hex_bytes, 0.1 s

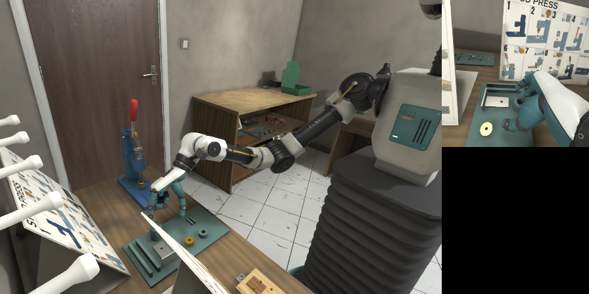R -121 464 510, 13 90 -42, -91 -6 -41, 46, tips 15 5 124, 15 88 126, 6 43 74, -10 40 66, -21 39 59. Base. Camera 559, 3 42 90, 100 -7 0

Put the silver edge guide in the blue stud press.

8A48348938787F4746852800800800800800800800800800800800800800800800800800800
